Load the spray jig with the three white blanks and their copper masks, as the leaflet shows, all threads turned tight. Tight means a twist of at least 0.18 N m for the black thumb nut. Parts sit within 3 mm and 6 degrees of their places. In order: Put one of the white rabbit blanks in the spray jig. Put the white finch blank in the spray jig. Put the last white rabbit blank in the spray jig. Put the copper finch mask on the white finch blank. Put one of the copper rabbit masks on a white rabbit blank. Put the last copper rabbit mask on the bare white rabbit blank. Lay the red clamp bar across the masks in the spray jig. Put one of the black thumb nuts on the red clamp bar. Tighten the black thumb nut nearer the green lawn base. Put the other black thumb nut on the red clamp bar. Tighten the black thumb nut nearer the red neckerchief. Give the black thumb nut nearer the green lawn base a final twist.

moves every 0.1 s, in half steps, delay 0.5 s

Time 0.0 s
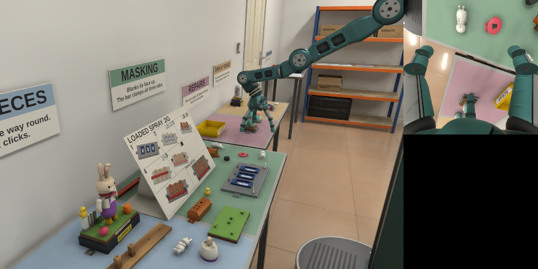C521 R565620591500600500415500553148t500416653i573542653m427542653e604537572

hold
R494510503503502504500t500506500i495497500m505497500
R486524506507504513500t500512500i490494500m510494500
R482528509510510515500t500511500i490494500m510494500
R485522508513520509500t500509500i491495500m509495500
R494502503508518502500t500506500i491495500m509495500
R508484497499508493500t500505500i491495500m509495500
R511480497496500491500t500505500i491495500m509495500
Rt500507500i491495500m509495500
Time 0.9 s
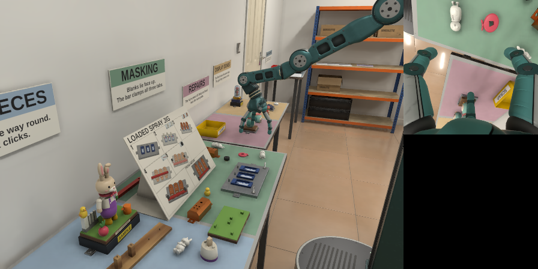C521 R562624592493600505417492556130t500427653i563537653m437537653e606539572

Rt500508500i490494500m510494500
Rt500508500i490494500m510494500
Rt500508500i490494500m510494500
Rt500508500i490494500m510494500
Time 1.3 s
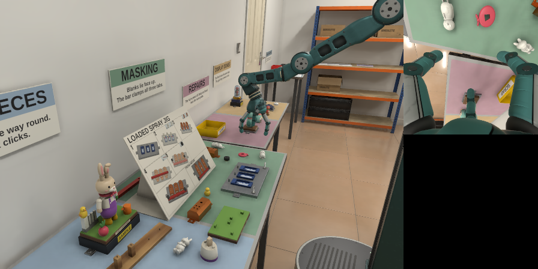C521 R563622592497600507422493562109t500434653i553531653m447531653e606540571

Rt500508500i489494500m511494500
Rt500509500i489494500m511494500 B500500504
Rt500512500i490494500m510494500 B500500513
Rt500512500i495497500m505497500 B500500524
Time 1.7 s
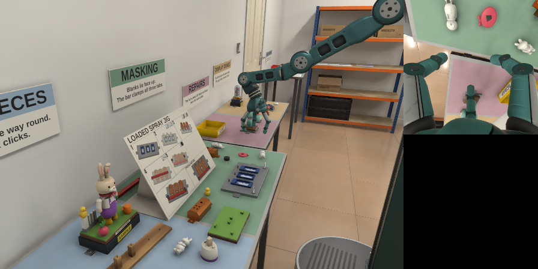C521 R563622592497600507421493561084t500444653i541524653m459524653e606539571

Rt500513499i497498499m503498499 B500500534
R499498497t500503499i495497498m505497498 B500500543
Rt500510497i485491494m515491494 B500500552
R499500497t500504500i500500501m500500501 B500500560
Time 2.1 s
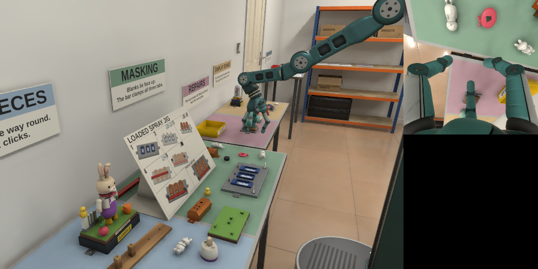C521 R562622591497600507421493560057t500456653i529517653m471517653e605539570

Rm496502502 B500500566
B500500571
R501500498t500500501 B500500576
Ri501501500 B500500580
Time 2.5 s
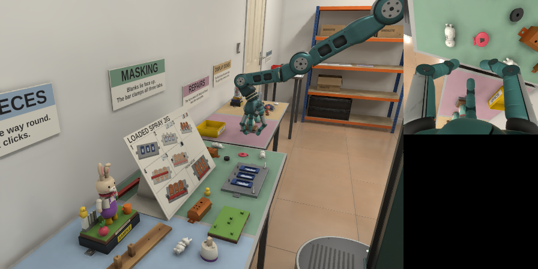C521 R556622575496600506414494550038t500467652i521512651m479512651e601540560

B500500582
B500500582
B500500582
B500500580
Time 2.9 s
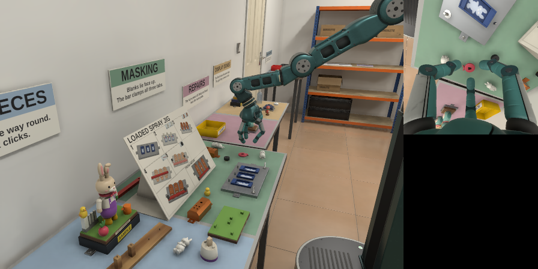C521 R549622547495600505405493531041t500470652i525514653m476514653e596539542

B500500577
B500500572
B500500566
B500500560
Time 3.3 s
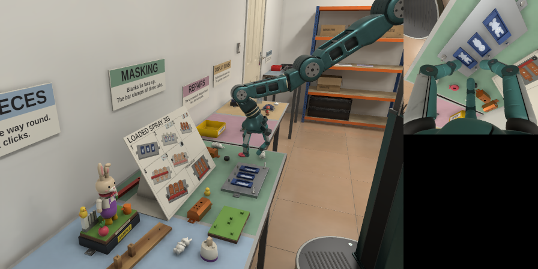C521 R549622514494600504400494508041t500470653i525514653m475514653e596540520

R499500502 B500500553
B500500544
B500500534
R499500502 B500500525
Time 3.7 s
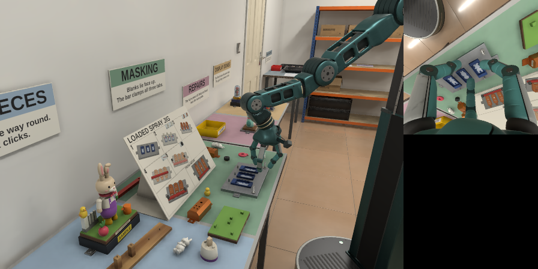C521 R555622485493600503401493486042t500470653i525515653m475514653e600540501

B500500515
R498500504 B501500505
B506500500
B515500500
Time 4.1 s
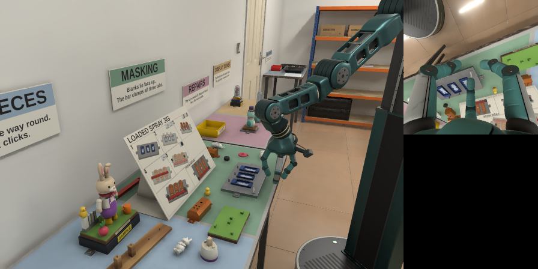C521 R562622468493600502404493473042t500470653i525515653m475514653e604539490

B526500501
B536500502
B544500502
B552500503
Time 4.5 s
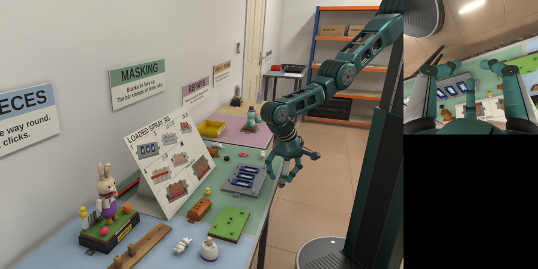C521 R563622465492600501405493470042t500470653i525515653m475514653e605539488

B558500503
B563500504
B566500504
B569500504
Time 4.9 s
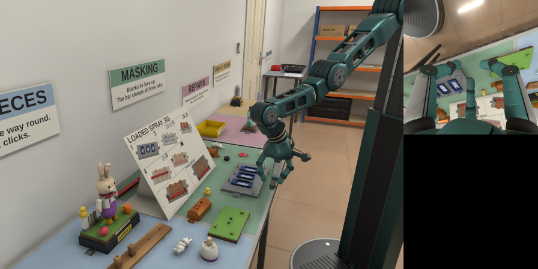C521 R551622459492600501405493470042t500470653i525515653m475514653e592539482

B570500504
B569500504
B567500504
B564500504
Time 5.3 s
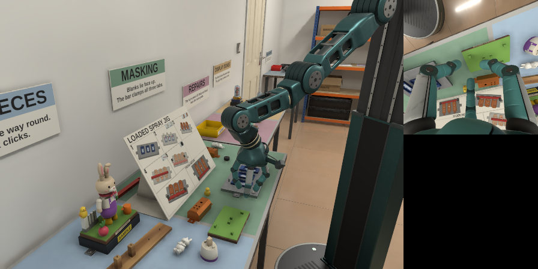C521 R527622447493600501405493469042t500470653i525515653m475514653e568539470

B559500503
B551500503
B544500503
B536500502
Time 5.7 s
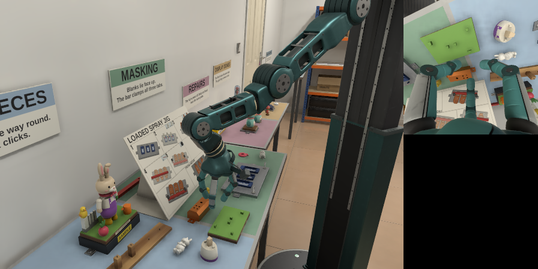C521 R501622433493600501406494468042t500470653i525515653m475514653e542539457

B527500501
B518500501
hold
hold
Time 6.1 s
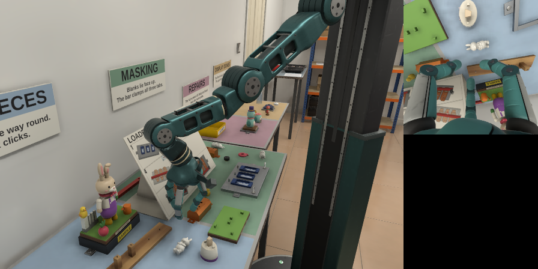C521 R480622422493600501406494467042t500470653i525515653m475514653e522539447

hold
hold
R500500500
hold
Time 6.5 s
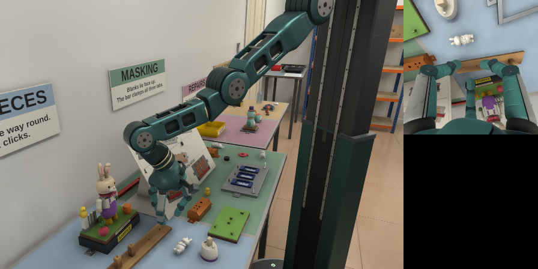C521 R473622418493600501406494467042t500470653i525515653m475514653e514539443

hold
hold
hold
R500508496500516504500
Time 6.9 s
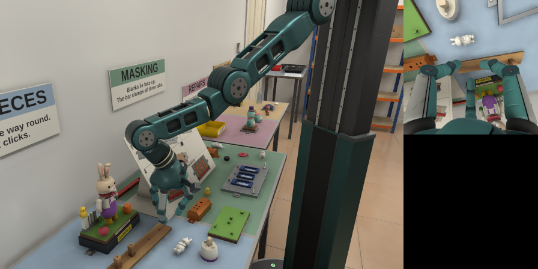C521 R474622418492600501406493467042t500470653i525515653m475514653e515540443

R498518490498536508500
R500524487500556509500
R503522486498572508500
R514514487498582504500
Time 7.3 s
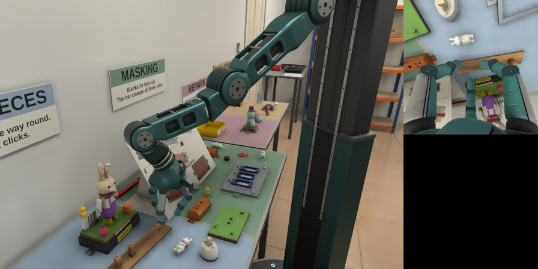C521 R474622418493600501406493467042t500470653i525515653m475514653e515540443

R521506491497588501500
R522504493496592500500
R521506495491592500500
R522506498490592497500
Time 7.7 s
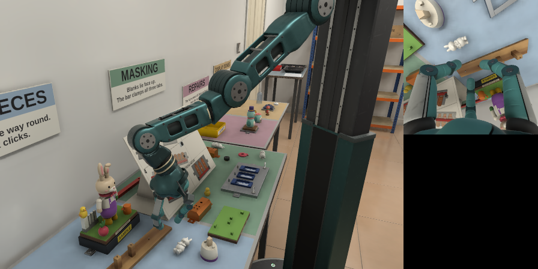C521 R474626416488599505401488504042t500470653i525515653m475514653e517543445

R525506500489592494500
R526506502489584494500
R526506502488574496500
R521506502490558497500
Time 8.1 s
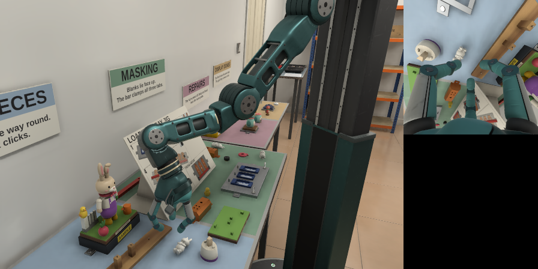C521 R478627414492599508424489565042t500470653i525515653m475514653e526555452

R515504501494540499500
R506502501497522501500
hold
hold
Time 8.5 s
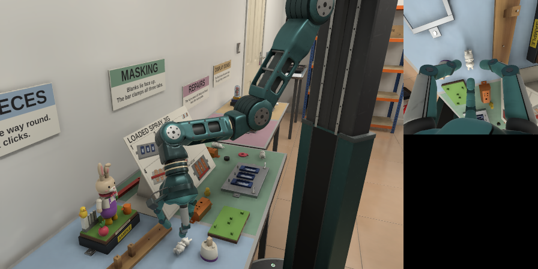C521 R484628414499600503476497597042t500470653i525515653m475514653e538564460

R500500500504482505500t500498500i502501500m498501500
R500498500506464510500t500493500i506504500m493504500
R499496497508446515500
R496494498509434518500
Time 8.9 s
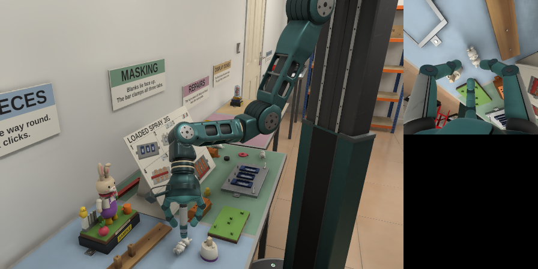C521 R486629414500600499496501600042t500470653i525515653m475514653e543567462

R496492498510422523500
R496494498512416524500
R497494496512414524500
R495492497510414523500
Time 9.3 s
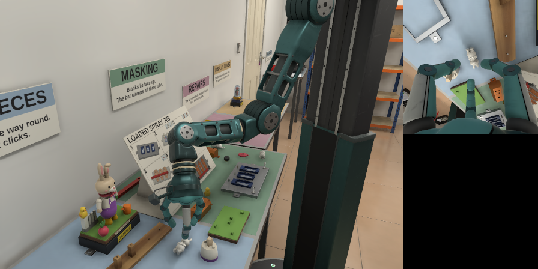C521 R485629414493600502473496596052t500465653i530517653m470517653e542567461

R495494497510414523500
R495494497513414523500
R495494497514412521500
R495496497515412519500
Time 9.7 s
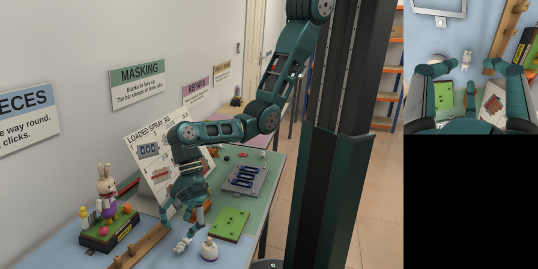C521 R484627413474597501426480564056t500463653i531518653m468518653e542566459

R496496498515412519500
R498498499516414517500
R499500502518412514500
R501500503519412510500
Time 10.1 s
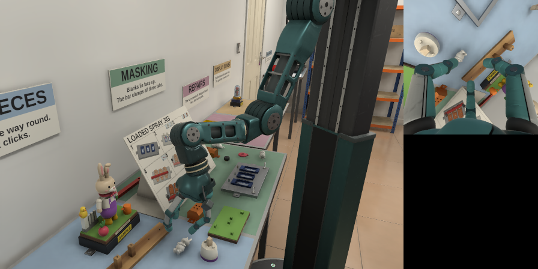C521 R482626413462592488408462505056t500463653i531518653m468518653e543566457

R503502504522412509500
R504504502524412506500
R505506503525414504500
R507504504526414502500
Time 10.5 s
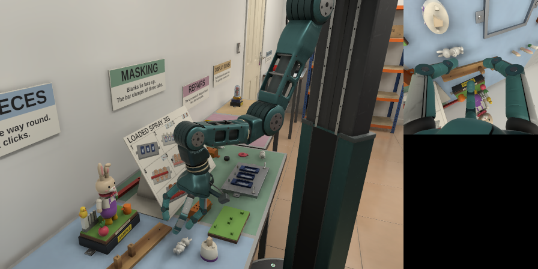C521 R482625412463589473430454445056t500463653i531518653m468518653e544566457

R509506505529414501500
R507506504529414501500
R506506505530414500500
R508506506530416500500
